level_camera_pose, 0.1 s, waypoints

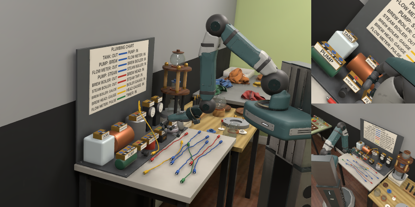R 102 626 1669, -26 96 9, -91 -28 32, 14, tips 17 26 106, 17 67 108, 6 43 74. Base. Camera 777, 2 27 96, 100 -6 0
R526657667474596509409472532014t500500500i500500500m500500500 B500500500

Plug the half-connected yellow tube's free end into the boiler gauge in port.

R525656667474596509409473532014 B500500427
